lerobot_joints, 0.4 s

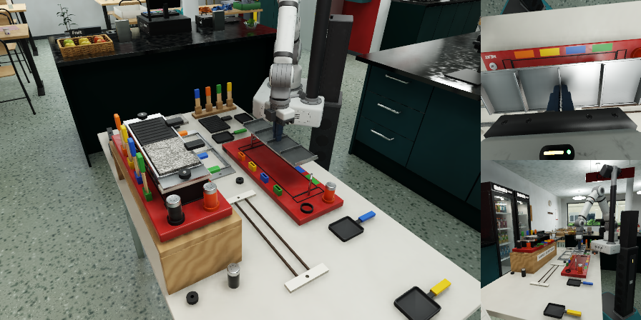R joints -96 29 118 0 33 49, 7 455 159, 0 0 -100, -73 69 0, 3. Torso joints 611. Base. Camera -140 1431 719, 23 -80 -56, -96 -28 0
{"j1.pos": -96.4, "j2.pos": 28.9, "j3.pos": 118.3, "j4.pos": 0.3, "j5.pos": 33.0, "j6.pos": 49.5, "grip.pos": 3, "t1.pos": 611.1, "forward.pos": 0.0, "left.pos": 0.0, "turn_left.pos": 0.0}

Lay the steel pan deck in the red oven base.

{"j1.pos": -97.0, "j2.pos": 39.2, "j3.pos": 117.8, "j4.pos": 0.9, "j5.pos": 23.1, "j6.pos": 49.4, "grip.pos": 0, "t1.pos": 611.3, "forward.pos": 0.0, "left.pos": 0.0, "turn_left.pos": 0.0}
